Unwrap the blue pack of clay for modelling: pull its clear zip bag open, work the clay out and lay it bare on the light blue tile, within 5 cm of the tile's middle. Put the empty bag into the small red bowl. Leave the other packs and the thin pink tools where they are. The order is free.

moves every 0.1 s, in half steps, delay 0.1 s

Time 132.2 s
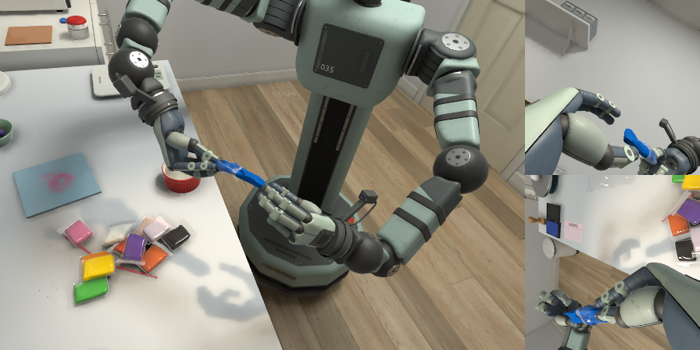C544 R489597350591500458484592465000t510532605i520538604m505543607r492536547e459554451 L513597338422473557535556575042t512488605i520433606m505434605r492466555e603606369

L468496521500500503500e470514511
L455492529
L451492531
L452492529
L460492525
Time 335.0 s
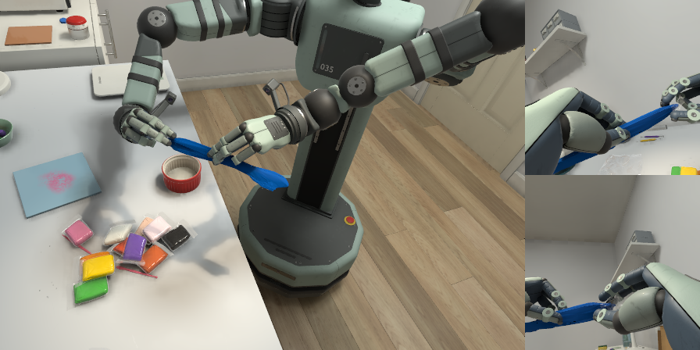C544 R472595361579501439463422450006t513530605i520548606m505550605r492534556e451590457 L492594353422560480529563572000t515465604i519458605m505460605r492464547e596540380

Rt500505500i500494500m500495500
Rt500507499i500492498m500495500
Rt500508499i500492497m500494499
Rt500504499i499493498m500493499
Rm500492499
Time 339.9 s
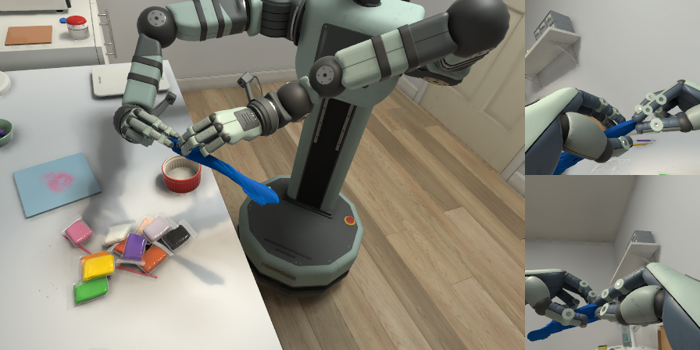C544 R472595361579501439463422450000t512532606i521541605m505546607r492536547e451590457 L480594357422560480529562572012t513474604i520449606m505448605r492466556e586544382

Li500506500m500505500
Lt500496500i500507499m500505500
Lt499496500i499508499m500505500
Lt499495500i499504499m500505500
Lt500494500m500505500
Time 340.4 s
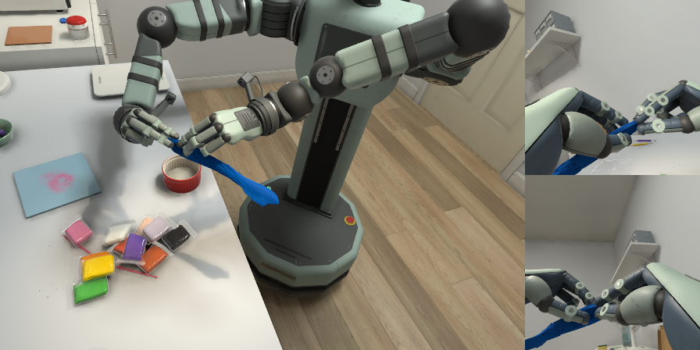C544 R472595361579501439463422450000t512532606i521541605m505545607r492536547e451590457 L480594357422559480529563572005t513471605i521454607m505454606r492466556e586544382

Lt500493499m500506499
Lt500496499m500507499
Lt500490497i499508497m500504497r500500499
Lt501480493i497512496m499508495r500500497
Lt503470487i495516493m499512492
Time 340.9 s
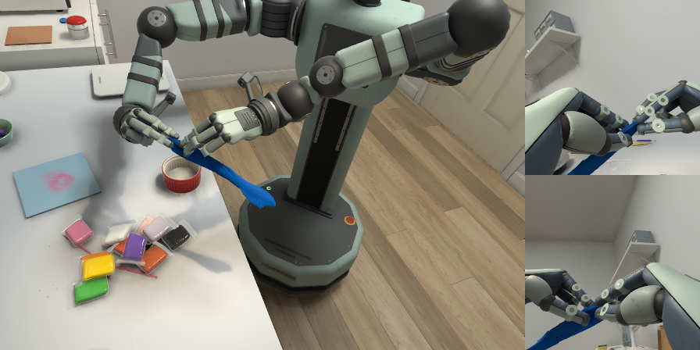C544 R472595361579501439463422450000t511532606i521540605m505546607r492536547e451590457 L481594357422559480529563572002t513471606i521457606m505457606r492466555e586544382

Lt503469486i494516493m499513492
Lr500500498
Lr500500498
Ri498497499 Lr500500498
Lr500500498
Lr500500498
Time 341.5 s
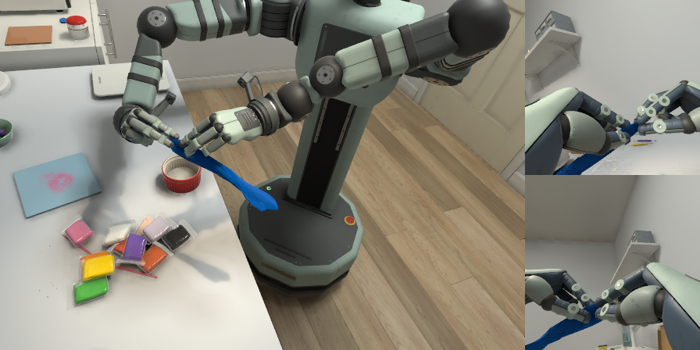C544 R472595361580501439463422450000t511532606i520540605m505545607r492536547e451590457 L481594357422559480529563572000t512469605i522458605m504457605r492466551e587544382

Lr500500498
Lr500500498
Rt503513496i499498499m500494496r500500501 Lr500499498
Rt502506498i500504501m500499498r500499504
Rt502497499i501510501m500506499r500498506
Rt502494499i501513501m500507499r500499505 Lr500499499
Rt502494498i501514500m500508499r500499505
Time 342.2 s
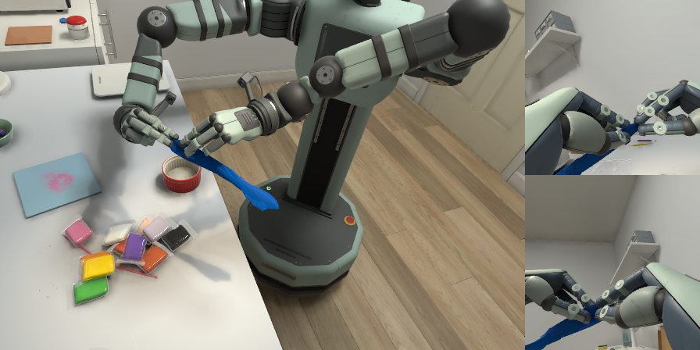C544 R472594361579501439463422450008t512528605i520548606m505550605r492534553e451590457 L480594357422559480529562573000t512469605i522458605m504457605r492465547e586544382

Rt501495499m500504500 Li493514494
Rt500498500i500503500
hold
Rt500501500i500499500
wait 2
R498498506t500501500
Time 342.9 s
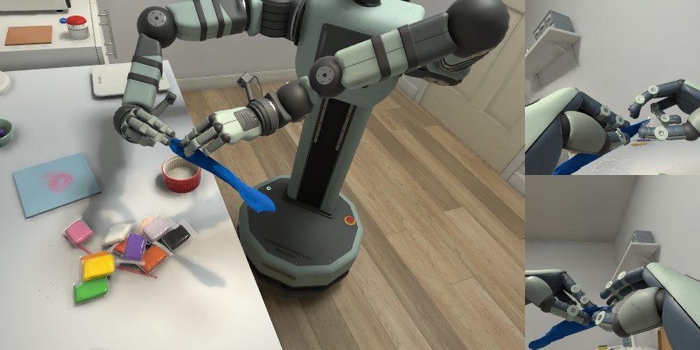C544 R472595361579501439463422450016t513525605i520553605m505553605r492534555e451590457 L480594357422560480529562572000t512469605i522459605m504457605r492464547e586544382

R493498510
R489498512
R490498510
R494498508
hold
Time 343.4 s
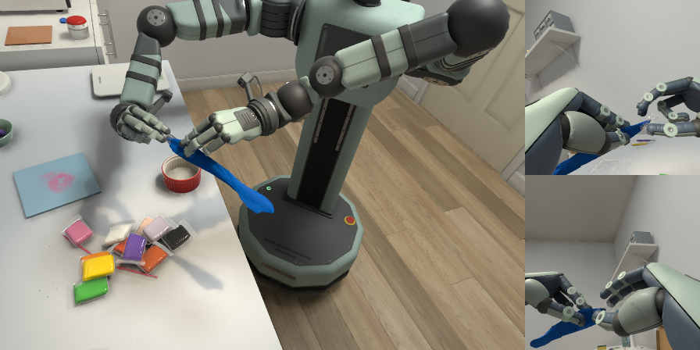C544 R469595363579501439463422450015t513526605i520553605m505553605r492534555e450590459 L480594357422560480529562572000t512469605i521459605m504457605r492464547e586544382

hold
hold
R500500503
R499502504
hold
hold
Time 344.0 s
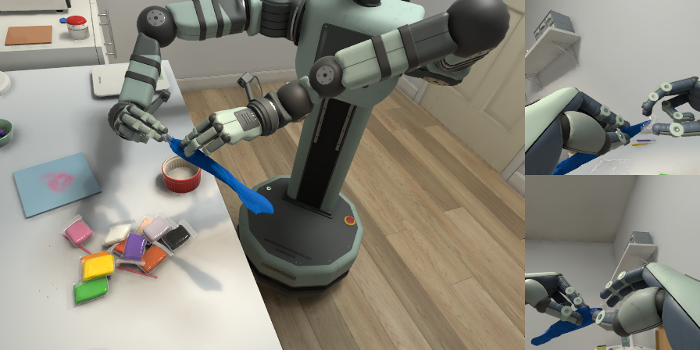C544 R469595364579501439463422450015t513526605i520553605m505553605r492534555e450590459 L480594357422560480529562572000t511469605i521460605m504457605r492464547e586544382

hold
Rt500504500i500497500m500496500
Rt500505500i500495500m500494500
Rt500505500i500495500
Rt500505500i500495500m500494500
Rt500505500i500495500m500494500
Rt500505500i500495500m500494500
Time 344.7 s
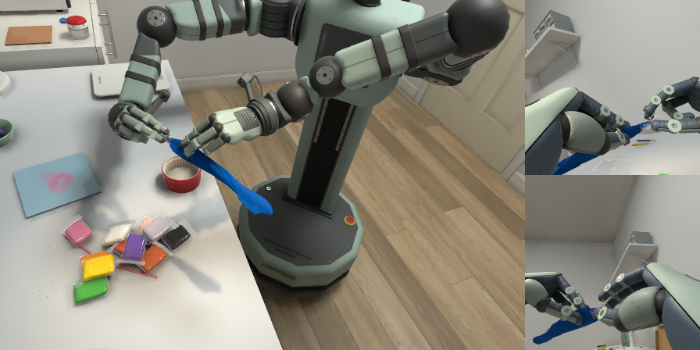C544 R469595364579501439463422450002t513532605i520547606m505546606r492534555e450590459 L480594357422560480529562572000t511469605i521460605m504457606r492464547e586544382

Rt500505500i499494500m500494500
Rt500506499i499494499m500494499
Rt500508499i500494499
Rt500509498i499497499m499495497
Rt500515495i498495498m499492495r500500498
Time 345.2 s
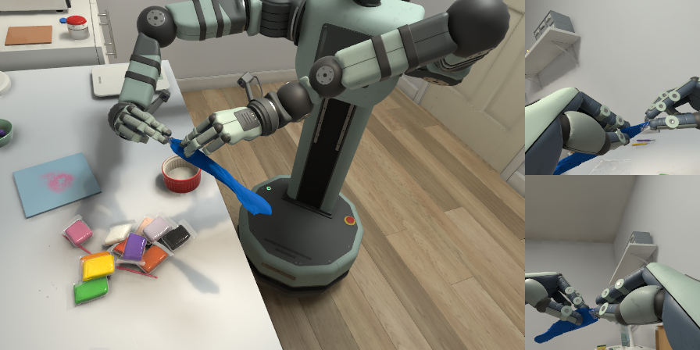C544 R469595364579501439463422450000t513533606i521542606m506543607r492534555e450590459 L480594357422560480529562572000t511469605i521460605m504457606r492464547e586544382

Rt501522493i496491497m498488494
Ri497490496r500500497
hold
Rr500500498
Rr500500498
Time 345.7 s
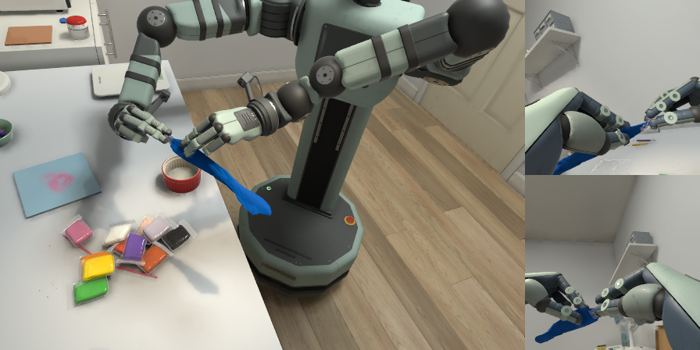C544 R469595364579501439463422450000t514534606i522543606m507543608r492534551e450590459 L480594357422560480529562572000t511469605i521460605m504457606r492464547e586544382

Rt501522492r500500498
Rr500500498
Ri495490496r500500498
R503500502r500501498
R504504505
R505506506t501522492r500501499
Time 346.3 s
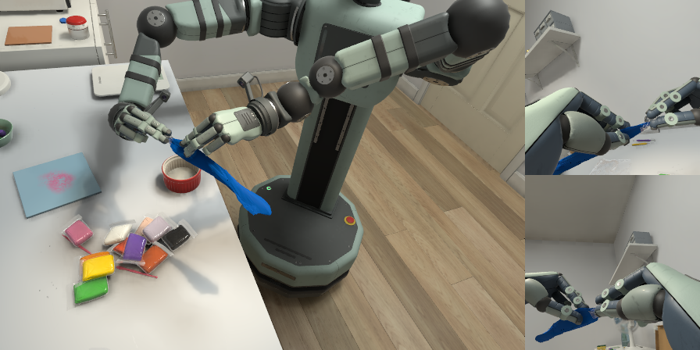C544 R469596364579501439463422450000t514534606i521543606m507542608r492535548e450590459 L480594357422560480529562572000t511469605i521460605m504457606r492464547e586544382

R507508507r500501499
R507506507
Lm500514492
Rr500501499
hold
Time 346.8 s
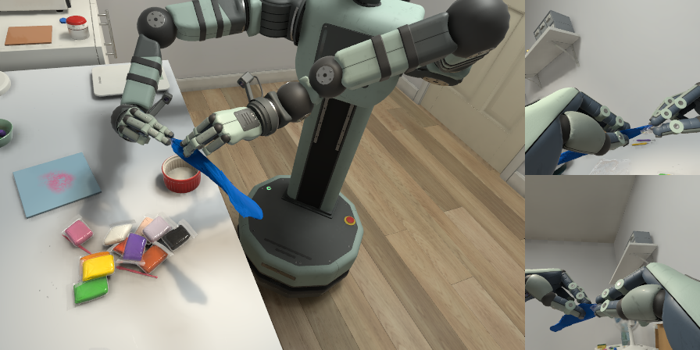C544 R469597365579501439463422450000t514534606i521543606m507542608r492536547e450591459 L480594357422560480529562572000t510469605i521461604m505456606r492464547e586544382

hold
hold
hold
hold
hold
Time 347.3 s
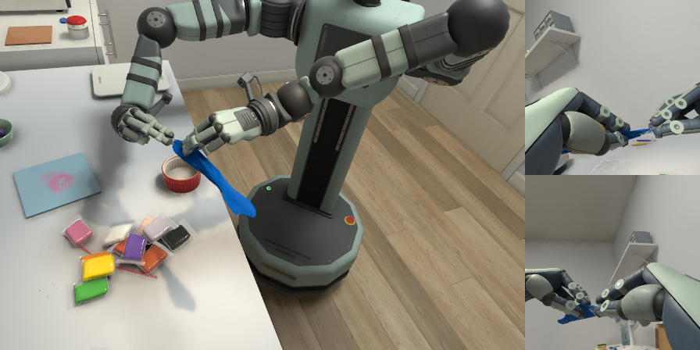C544 R469597365579501439463422450000t514534606i521543606m507542608r492537547e450591459 L480594357422560480529562572000t509469605i520462604m506455606r492464547e586544382

hold
Lt507471487
hold
R503500502
R505502504
R505504506
R505504506
R505502504
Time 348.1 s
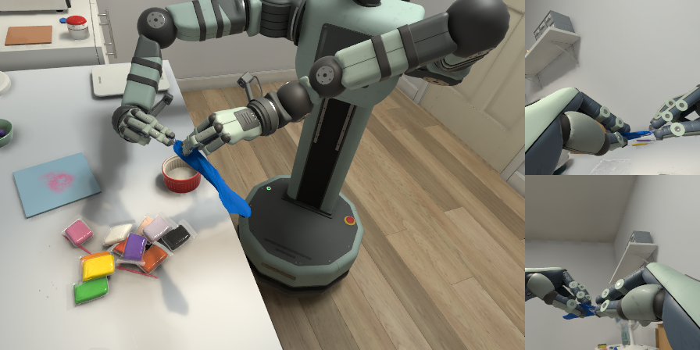C544 R470598366579501439463422450000t514534606i521543606m507542608r492537547e450591460 L480594357422560480529562572000t508469605i520463604m506455606r492464547e586544382

hold
hold
R503498502
R502498504
R501500506
Re499510509
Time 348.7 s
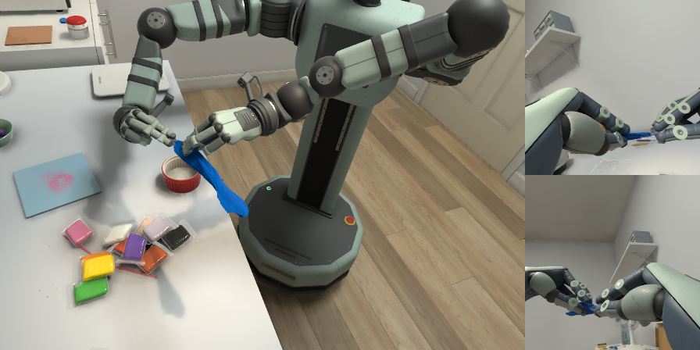C544 R470599366579501439463422450000t513534606i521543606m507543608r492537547e450591460 L480594357422560480529562572000t507469605i520463604m506455606r492464547e586544382

R499500504
hold
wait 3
R500498503
R499498504
hold
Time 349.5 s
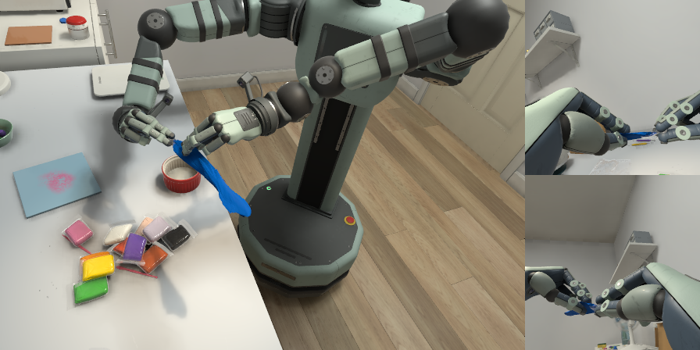C544 R469599366579501439463422450000t513534606i521543606m507543608r492537547e450593461 L480594357422560480529562572000t508468605i520463604m506455606r492464547e586544382

R501498506
R501498506
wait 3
R499498504
R499500504
R498500506
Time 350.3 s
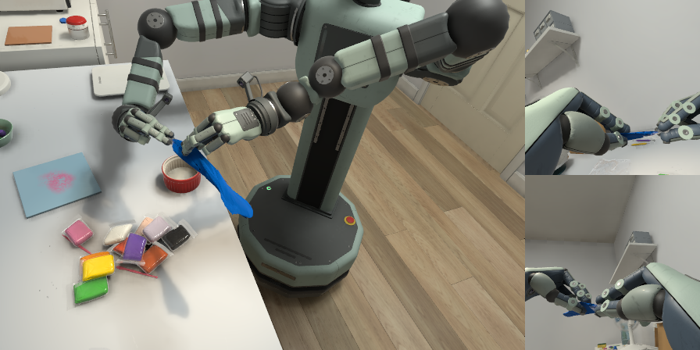C544 R469599367579501439463422450000t513534606i521543606m507543608r492537547e449592462 L480594357422560480529562572000t508468605i520463604m506455606r492464547e586544382

hold
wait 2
R498498506
hold
R497498508
hold
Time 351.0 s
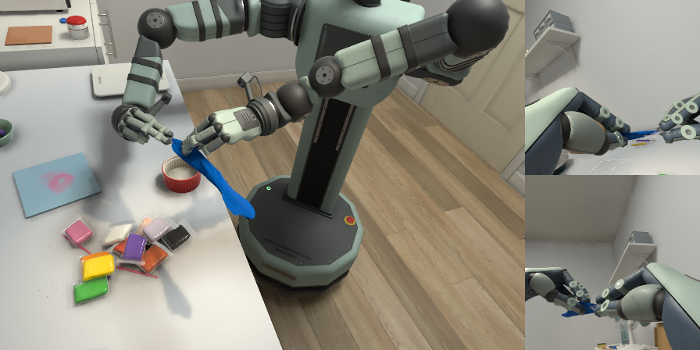C544 R468599368579501439463422450000t514534606i521543606m507543608r492537547e449592462 L480594358422560480530562572000t508469605i520463604m506455606r492464547e586544382

hold
R500498503
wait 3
R499500504
R498500506
R498498506
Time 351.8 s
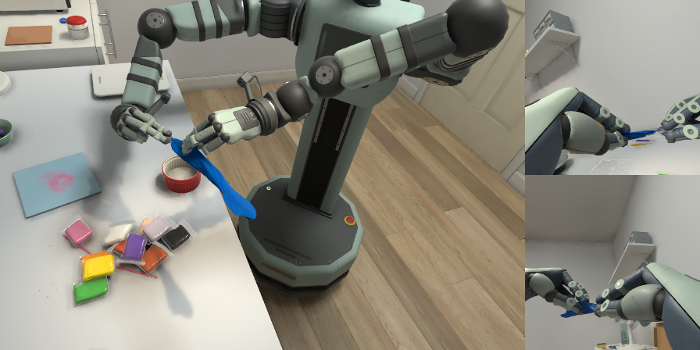C544 R468599368579501439463422450000t514534606i521543606m507543608r492537547e449593462 L480594358422560481530562572000t508469605i520463604m506455606r492464547e586544382

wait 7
R499498504
hold
R498498506
hold
hold
R499498504
